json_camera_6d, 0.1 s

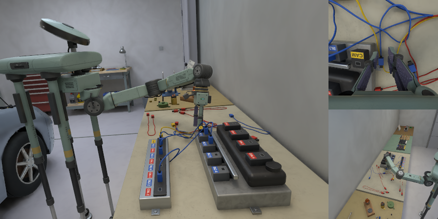R 165 67 1026, -6 99 11, -3 -11 99, 25. Base. Camera 447, -8 -95 -29
{"arm": {"position": [0.165, 0.067, 1.026], "rotation": [-0.998, -0.056, -0.032, -0.025, -0.111, 0.993], "gripper": 0.025}, "base": [0.000, 0.000, 0.000]}

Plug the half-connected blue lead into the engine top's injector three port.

{"arm": {"position": [0.174, 0.070, 1.025], "rotation": [-0.995, -0.090, -0.041, -0.031, -0.112, 0.993], "gripper": 0.025}, "base": [0.000, 0.000, 0.000]}
